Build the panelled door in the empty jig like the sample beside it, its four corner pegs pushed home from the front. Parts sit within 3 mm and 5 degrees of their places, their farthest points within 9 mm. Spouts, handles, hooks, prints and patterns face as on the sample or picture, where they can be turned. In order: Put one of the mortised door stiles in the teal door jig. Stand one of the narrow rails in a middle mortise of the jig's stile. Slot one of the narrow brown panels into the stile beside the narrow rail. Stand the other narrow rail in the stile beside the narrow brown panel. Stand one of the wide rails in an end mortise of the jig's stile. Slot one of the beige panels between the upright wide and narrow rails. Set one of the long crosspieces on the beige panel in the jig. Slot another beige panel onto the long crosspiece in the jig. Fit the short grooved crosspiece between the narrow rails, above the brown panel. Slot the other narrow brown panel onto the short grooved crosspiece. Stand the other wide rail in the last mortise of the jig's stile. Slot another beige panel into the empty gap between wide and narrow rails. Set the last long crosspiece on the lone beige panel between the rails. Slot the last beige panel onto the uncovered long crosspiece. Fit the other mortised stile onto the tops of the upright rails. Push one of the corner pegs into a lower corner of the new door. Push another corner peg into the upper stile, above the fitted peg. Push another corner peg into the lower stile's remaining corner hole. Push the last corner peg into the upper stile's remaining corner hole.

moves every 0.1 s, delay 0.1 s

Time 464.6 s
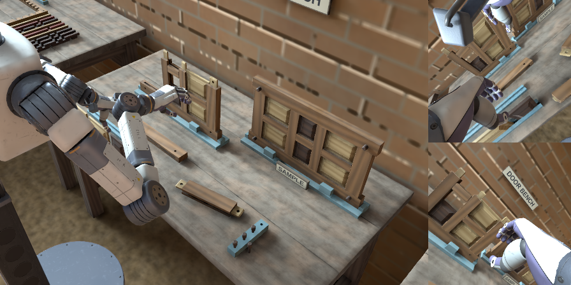C541 R466722539548582530554445564042t515518624i521575625m504575625r488576622l473578609e453721433 L410743538502600499421501438036t515479624i521428625m504428626r488427622l473425609e332710586

R517506460489502518500e517476468 L508510482e520512480
R517506460489502518500e517473467 L503511493e505505492
R518507459490501518500 L500508500
R518508459490502519500
R517507461490502518500
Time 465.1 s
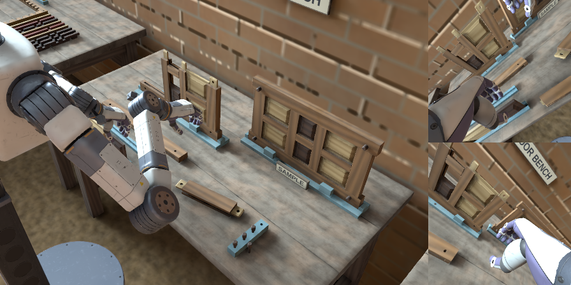C541 R474726519522597513567476570042t515518624i521575625m504575625r488576622l473578609e461709417 L413747531500600500425500434036t515479624i521428625m504428626r488427622l473425609e342716577

R516507464491502517500 L500500500
R512505473493501513500
R507503482495500508500
R503502492498500504500
R502501497
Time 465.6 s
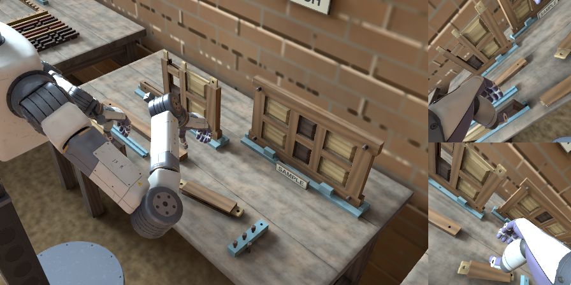C541 R480729505501600500571499571042t515518624i521575625m504575625r488576622l473578609e465696405 L413747531500600500425500434036t515479624i521428625m504428626r488427622l473425609e342716577

hold
R500500500
hold
L500502500
L500504500
L500510500
L500516499
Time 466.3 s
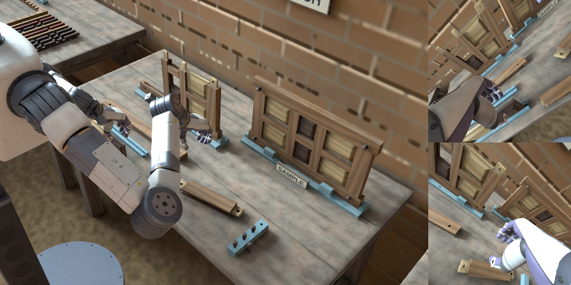C541 R480729504500600500571500570042t515518624i521575625m504575625r488576622l473578609e465695404 L413748531500600500425500434036t515479624i521428625m504428626r488427622l473425609e342716577

L500521499
L500523500
L500520500
L500514500499500500500
L500508500
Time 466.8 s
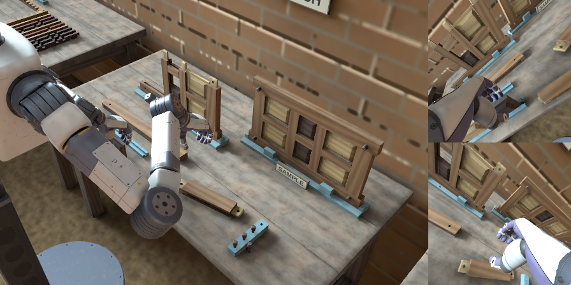C541 R480729504500600500571500570042t515518624i521575625m504575625r488576622l473578609e465695404 L413757531500600500425500434036t515479624i521428625m504428626r488427622l473425609e338718576

hold
hold
hold
Lt500495500i500505500m500506500r500505500l500505500
hold
Lt500495500i500505500m500506500r500505500l500505500
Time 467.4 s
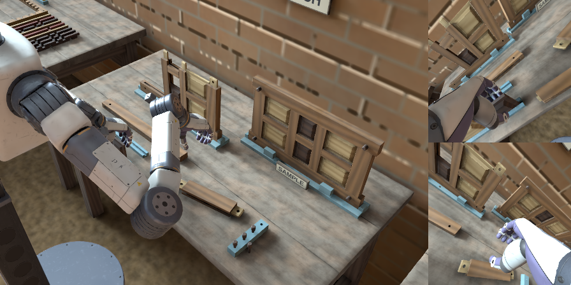C541 R480729504500600500571500570042t515518624i521575625m504575625r488576622l473578609e465695404 L413759531500600499425500434034t515478624i521429625m504429626r488428622l473426609e337719575

Lt500496500i500505500m500506500r500505500l500505500
Lt500496500i500505500m500506500r500505500l500505500
Lt500496500i500505500m500506500r500505500l500505500
Lt500496500i500505500m500506500r500505500l500505500
Lt500496500i500505500m500506500r500505500l500504500
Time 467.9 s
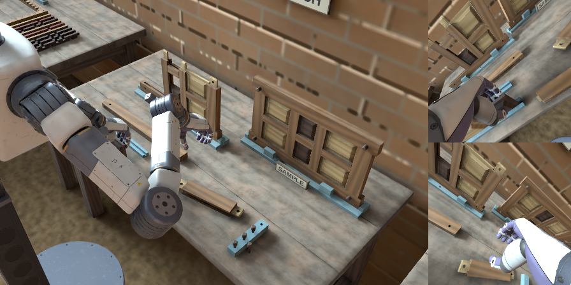C541 R480729504500600500571500570042t515518624i521575625m504575625r488576622l473578609e465695404 L413759531500600499425500434017t515470624i521438625m504439626r488437622l473435609e337719575

Lt500501500i500505500m500501499r500505500l500504500
Lt500496499i500501499m500502499r500507500l500507500
Lt501491498i500502499m501502499
Lt501486496i500504498m501503499r500502499
Lt501486496r500503499
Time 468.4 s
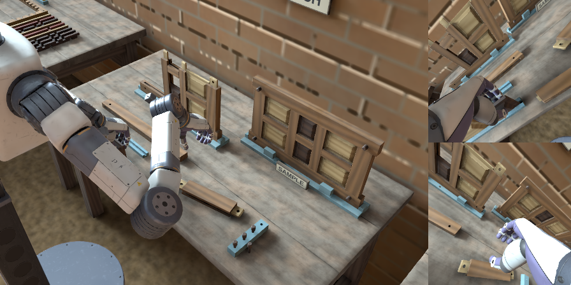C541 R480729504500600500571500570042t515518624i521575625m504575625r488576622l473578609e465695404 L413759531500600499425500434014t515471625i521441625m504442626r487444623l473444609e337719576

Lt501486496i500506498m500504498l500501500
Lm500505498r501504498
hold
hold
hold
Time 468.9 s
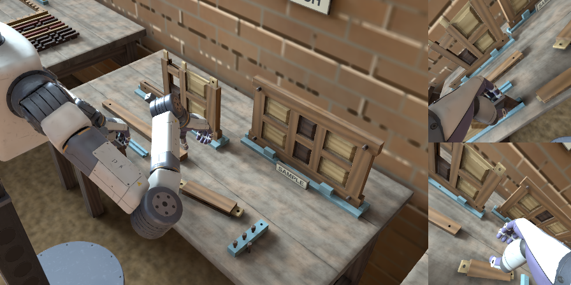C541 R480729504500600500571500570042t515518624i521575625m504575625r488576622l473578609e465695404 L413759531500600499425500434012t515469624i521441625m504442626r488443622l473445609e337719576

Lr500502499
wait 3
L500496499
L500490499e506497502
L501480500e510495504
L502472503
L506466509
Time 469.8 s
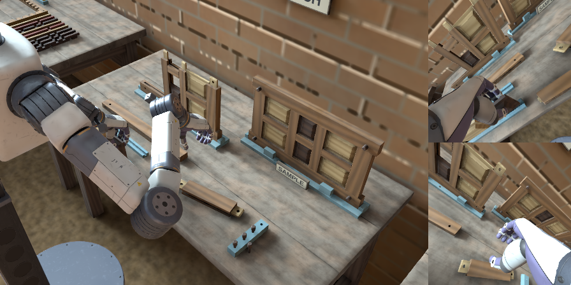C541 R480729504500600500571500570042t515518624i521575625m504575625r488576622l473578609e465695404 L413754531500600499425500434012t516469624i521441625m504442626r488444622l473445609e339718576

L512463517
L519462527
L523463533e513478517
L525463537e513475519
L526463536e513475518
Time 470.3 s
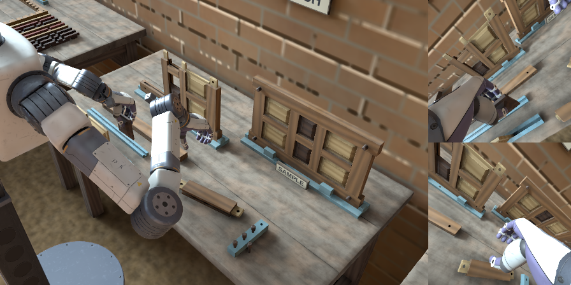C541 R480729504500600500571500570042t515518624i521575625m504575625r488576622l473578609e465695404 L421736542500600499425500434011t516468624i521442625m504442626r488444621l473445609e344711582

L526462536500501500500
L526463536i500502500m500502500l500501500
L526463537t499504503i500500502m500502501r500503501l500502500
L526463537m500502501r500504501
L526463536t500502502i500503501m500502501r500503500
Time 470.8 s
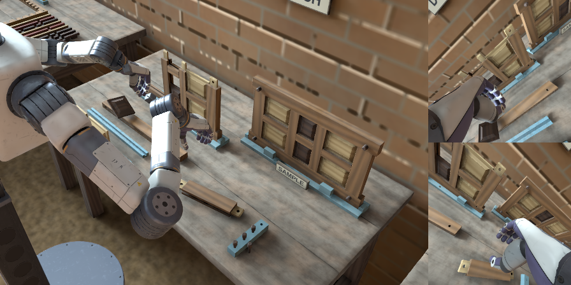C541 R480729504500600500571500570042t515518624i521575625m504575625r488576622l473578609e465695404 L433718560500600499425499434000t515460623i521446625m504448625r488447622l473447609e350699590

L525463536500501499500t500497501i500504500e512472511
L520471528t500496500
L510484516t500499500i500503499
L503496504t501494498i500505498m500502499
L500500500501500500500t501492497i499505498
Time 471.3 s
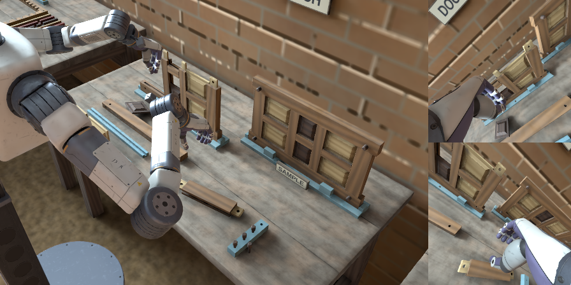C541 R480729505500600500571500570042t515518624i521575625m504575625r488576622l473578609e465695404 L442705573500600499424500435000t515460625i521449626m504450625r488449621l473447609e355689594

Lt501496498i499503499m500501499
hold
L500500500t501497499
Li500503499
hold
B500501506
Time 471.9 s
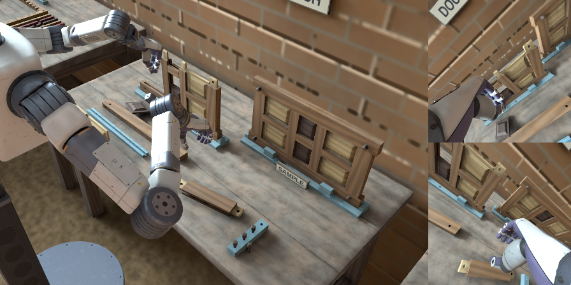C541 R480729504500600500571500570042t515518624i521575625m504575625r488576622l473578609e465695404 L442705573500600500424500435000t515459624i521449626m504450625r488449621l473447609e355689594

B500505520
B500509539
B500513553
B501514559
B502513556
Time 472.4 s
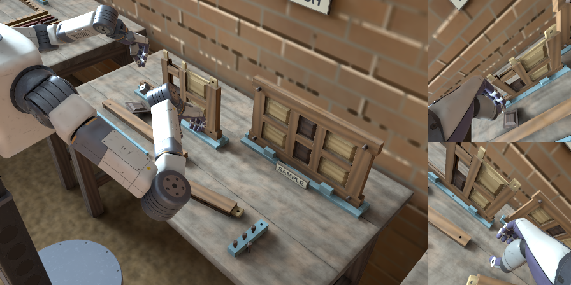C541 R472729523500600500562500578042t515518624i521575625m504575625r488576622l473578609e468695418 L427705586500600500432500426000t515459624i521449626m504450625r488449621l473447609e341689596

B501510544
B500506525
hold
hold
hold
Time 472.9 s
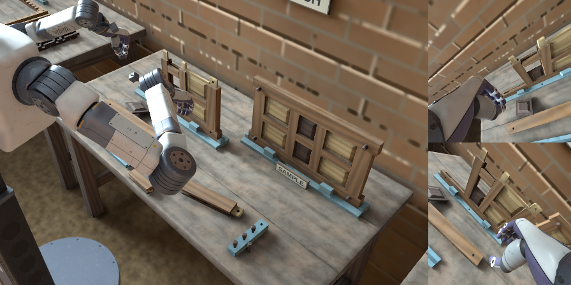C541 R463729538500600500553500585042t515518624i521575625m504575625r488576622l473578609e471695438 L411705596501600500441500420000t515459624i521449626m504450625r488449621l473447609e322689597

hold
hold
hold
hold
hold
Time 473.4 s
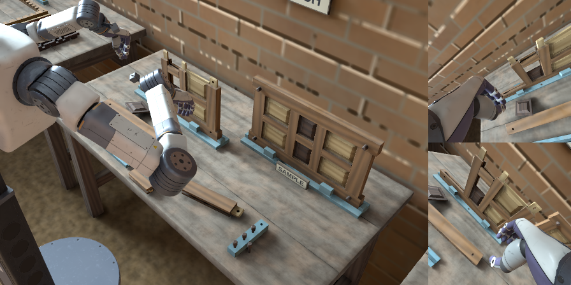C541 R463729538500600500554500584042t515518624i521575625m504575625r488576622l473578609e471695437 L411705596500600500441500420000t515459624i521449626m504450625r488449621l473447609e322689597

R497502505500501500500t500494500i500506500m500507500r500506500l500507500 L494501502
R492504512499502501500t500482500i500518500m500518500r500516500l500516499 L484502505t500502500i500497500m500494501r499494501l499494501
R484508524498504502500t500474500i500523501m500522502r500521500l500522495 L469504511500499500500t500513501i500486501m500486502r500489500l498488501
R477512534497506503500i500517500m500520500r500517500 L457505516t500520501i501478500m500482501r500479500l499480500
R471515542497508503500r500510500l500508496 L447506519500498500500t500518500i500482500m500482500l501483500
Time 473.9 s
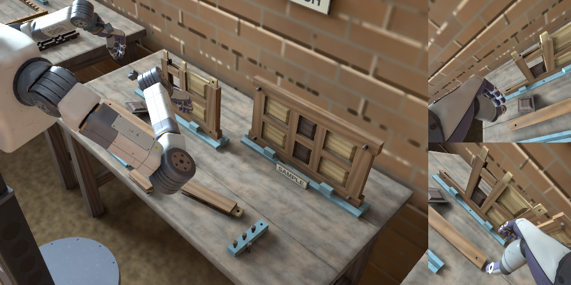C541 R460731544498600499557502582085t515496625i521598626m504595626r487595622l472597606e470701443 L404706599500600500441500419011t515466625i521441626m504441626r487441622l471438610e316690598

R469516546497509503500i500503499r500506500 L443506520i500489499r500488500l501489499
R469516547496509503500 L442506520500499500500l501495499e434493496
R469517547496509504500 L442506520499499500500
R469517546497508504500 L443507519499498500500l500499500
R469517546497508504500 L443507519
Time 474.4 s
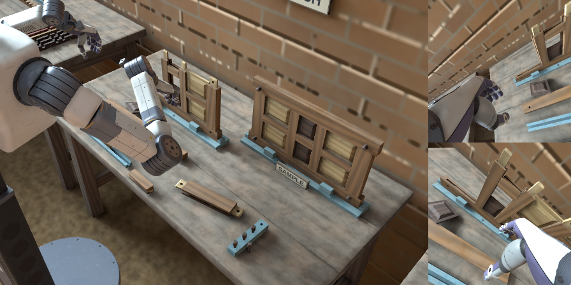C541 R444739566491599493568511573096t515491624i521600626m504603625r487603622l473601604e459715473 L376709608501600500443500418040t515481624i521426625m504426626r487425622l473423609e286688596

R469517546497509503500 L442506520500498501500
R469517546497509503500e470500551 L442506520
R469517546497509503500 L443506520500499500500
R469517546497509504500 L443507520500499500500
R468517546497509504500 L445506519500498500500
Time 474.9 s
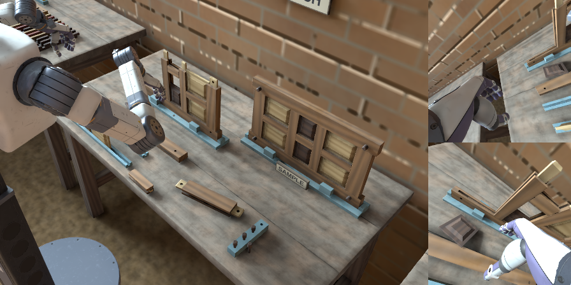C541 R429748588484598489577519561096t515491624i521601626m504603625r487603622l473601604e443717498 L348712617500600500445500417040t515481624i521426625m504426626r487425622l473423609e255676585

R470517544497508503500 L450505517
R475519537497506503500e477482537 L462504513
R483521527498505502500e489480528 L474502509500499500500
R493518514e499486515 L488501504
R498514505e502493505
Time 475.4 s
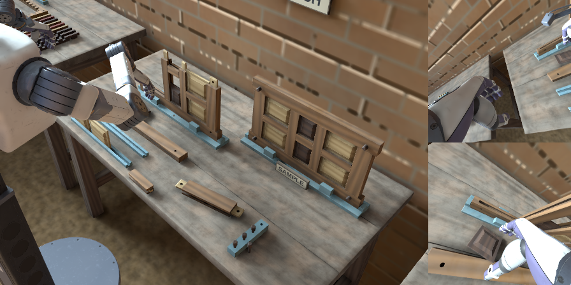C541 R416757606478597486582526551096t515491624i521601626m504603625r487603622l473601604e429710518 L328714623500600500447500416040t515481624i521426625m504426626r487425622l473423609e239656573

R501508500
hold
L500501500
hold
hold
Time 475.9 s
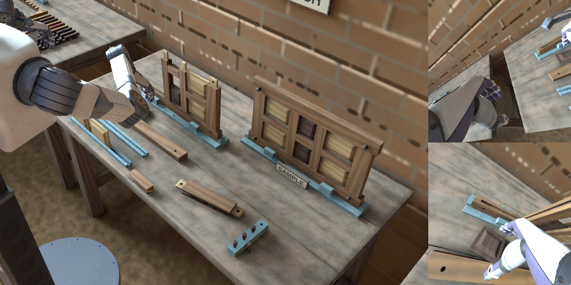C541 R416759606478597487582526551096t515491624i521601626m504603625r487603622l473601604e430709519 L328714623500600500447500415040t515481624i521426625m504426626r487425622l473423609e238655572

hold
R500502500
R500505500e504498501
R500510500e505496502
R501514500e504497501
R500518500e502498501
R500519500e502497502
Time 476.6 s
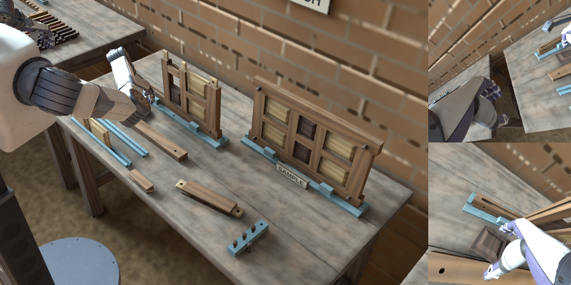C541 R416763606478597487582526551096t515491624i521601626m504603625r487603622l473601604e431708520 L328714623500600500447500415040t515481624i521426625m504426626r487425622l473423609e238655572

R500517500e500498502
R500514500e498500501
R499511499e499501501
R499507499e501499501
R499504499e501499501
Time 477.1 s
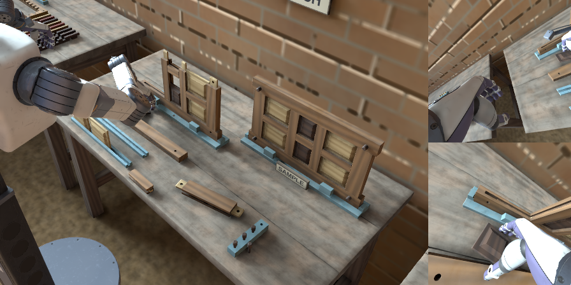C541 R416770606478597487582526551096t515491624i521601626m504603625r487603622l473601604e431707520 L328714623500600500447500415040t515481624i521426625m504426626r487425622l473423609e238655572

Re500500501
Rm501500501
R499504499499500501500t500506501i500499500m501494501r500496500l500495502
hold
Rt500505500r500496500l499495502
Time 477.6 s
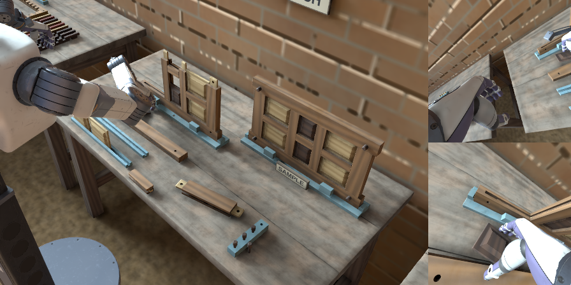C541 R416771606479597487583525551093t515492624i521600626m504602625r487602622l473599605e431707520 L328714623500600500447500415040t515481624i521426625m504426626r487425622l473423609e238655572

Rt500503499i500507498m500494500r500496500l499494502
R498503499t500503500r500496500l499494501
Rt500505500m500494500r500496500l499497500
Rt500506500m500494501r500496500l499500499
Rm500494500r500496500l499502498
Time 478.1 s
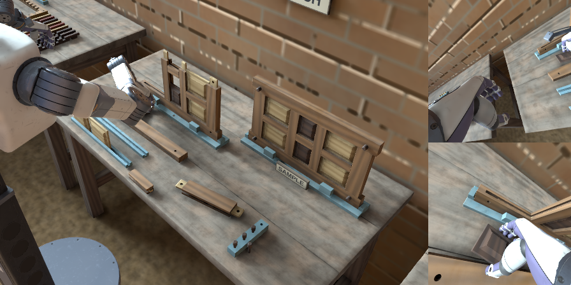C541 R415771606479597487582525551084t515499624i520601626m504595625r488595622l473583611e431707520 L328714623500600500447500415040t515481624i521426625m504426626r487425622l473423609e238655572

Rt500501500m500499500r500499500l499505498
Rt500506501i501499500m500499500l499511496
Rt500513501i501496501m500498500
Rt501517500i500494501m500496500
Rt501516500i500497501m500495500
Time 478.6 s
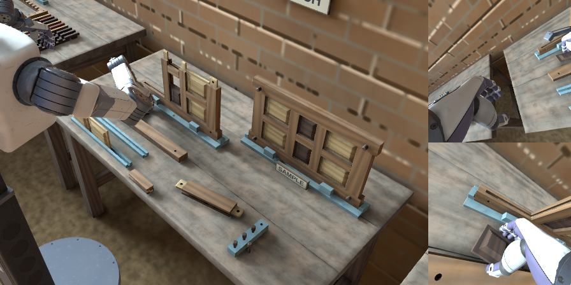C541 R415771606478597487582525551080t515502624i521599626m504593625r488593622l472593607e431707520 L328714623500600500447500415040t515481624i521426625m504426626r487425622l473423609e238655572

Rt501515500i500501500m500493500l500500501
Rm500492500r500499500
Ri500499500l501499501
hold
Ri500498500
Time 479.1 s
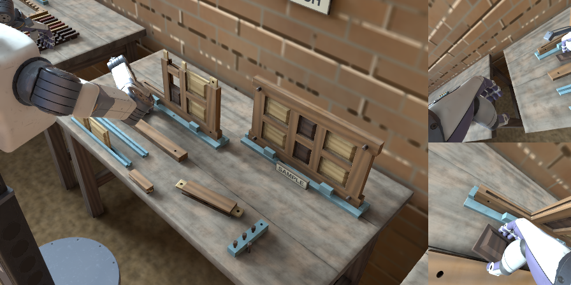C541 R415771606478597487582526551076t515504624i521597627m504594625r488592622l472594607e431707520 L328714623500600500447500415040t515481624i521426625m504426626r487425622l473423609e238655572

hold
hold
R502502500t500507500i500499500m500495500l499500500
R502501500t499500500i500500501m500499500l500501500
R503500501t500498500i500502500m500502500r500502500l500503499
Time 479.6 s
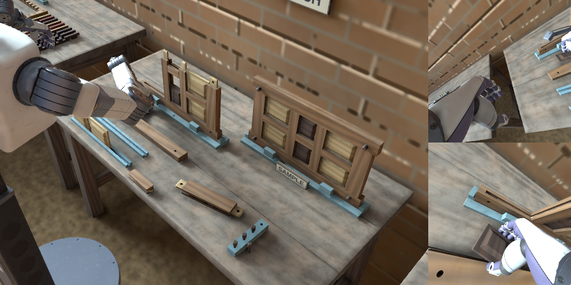C541 R415771606478597487582526551076t515504624i521597626m504594625r488592622l473592608e431707521 L328714623500600500447500415040t515481624i521426625m504426626r487425622l473423609e238655572

R503499501t500496500i500505499m500505500r500505500l500505498
Rt500489500i500506499m500509500r500509500l500509496
Rt500489500i500505499m500507500r500508500l499507497
R501500500i500504499m500506500
Rt500499500i500501500r500502500
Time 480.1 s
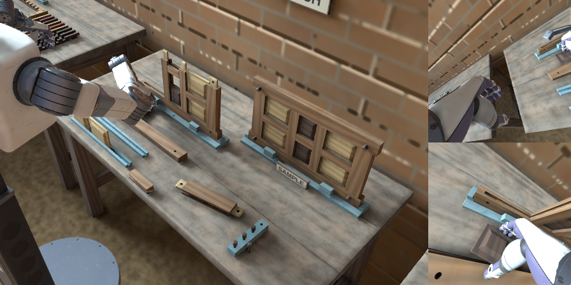C541 R416770606478597487582526551095t515492624i521604625m504600626r487601622l472601604e431706521 L328714623500600500447500415040t515481624i521426625m504426626r487425622l473423609e238655572

Ri500498500m501504499
hold
Rm501505499
R501501501500500501500
R501502500500499502500m500505499
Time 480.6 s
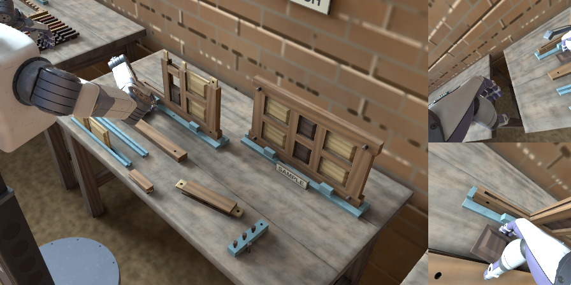C541 R416770606478597487582526551093t515492624i521598626m504601625r487602622l472602604e431706521 L328714623500600500447500415040t515481624i521426625m504426626r487425622l473423609e238655572

R501503500500499503500t500505500i500501499m500496500r500496500l500498501
R502504501
R503504501t500504500m500495500r500496500
R503504502t500504500m500495500r500496500
R504504502t500505500m500495500r500496500
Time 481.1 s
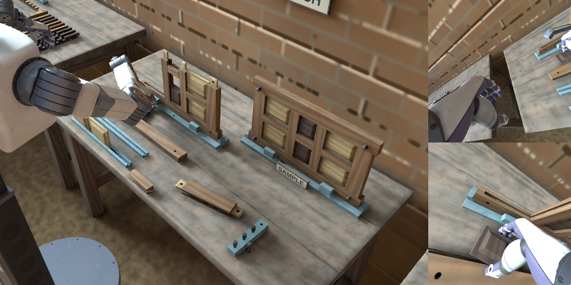C541 R416771606476596487582527551083t515497624i520595627m503595626r487598622l472600605e432706520 L328714623500600500447500415040t515481624i521426625m504426626r487425622l473423609e238655572

R504504502i501508498m501495500r500496500l500503499
R504505502i501507498m501500499
Rt500509501i500502499m501500499l500501500
R504505501t500515501i500496501m501499499l500499501
Rt500516501i500495501
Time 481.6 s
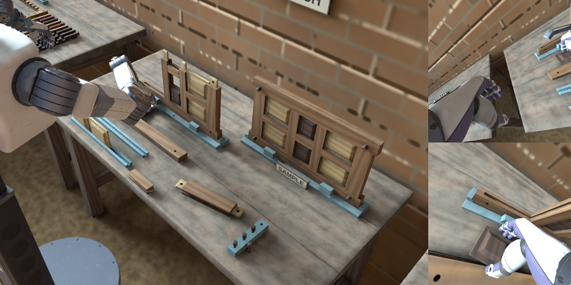C541 R417771607477597488582526551081t516499624i521600626m503592626r488594622l472601604e431706521 L328714623500600500447500415040t515481624i521426625m504426626r487425622l473423609e238655572

Rt499516500i500495501m501495499r500498500
Rl500499501
Rl500499501
hold
hold
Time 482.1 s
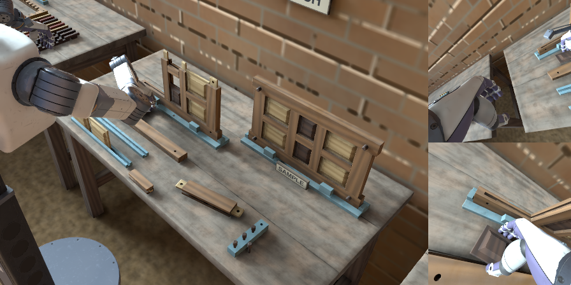C541 R416771607477597488582526551077t516502624i521595627m503593625r488592622l472598606e431706521 L328714623500600500447500415040t515481624i521426625m504426626r487425622l473423609e238655572

R503503501499500501500l500499501
R502502501
R502499501
R502497501500500501500l500501499
R502493501
